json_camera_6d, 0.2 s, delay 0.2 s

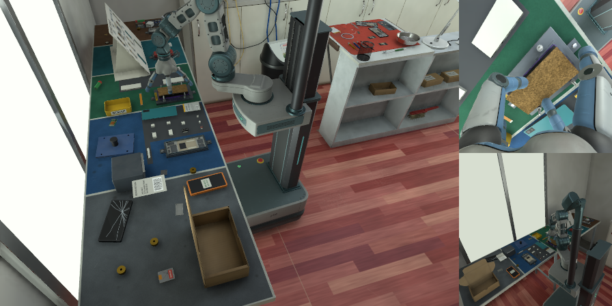R -301 -329 1556, 0 70 71, 24 69 -68, 45, tips 0 -32 157, 107 0 151, 0 32 158, -107 0 151. Base. Camera 933, 0 -70 -71
{"arm": {"position": [-0.301, -0.329, 1.556], "rotation": [0.970, -0.175, 0.167, 0.242, 0.690, -0.682], "gripper": 0.045, "thumb": [0.000, -0.032, 0.157], "index": [0.107, 0.000, 0.151], "middle": [0.000, 0.032, 0.158], "ring": [-0.107, 0.000, 0.151]}, "base": [0.000, 0.000, 0.000]}

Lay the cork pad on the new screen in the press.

{"arm": {"position": [-0.301, -0.320, 1.564], "rotation": [0.970, -0.175, 0.168, 0.242, 0.691, -0.681], "gripper": 0.030, "thumb": [0.000, -0.028, 0.156], "index": [0.108, 0.000, 0.150], "middle": [0.000, 0.024, 0.155], "ring": [-0.107, 0.000, 0.151]}, "base": [0.000, 0.000, 0.000]}
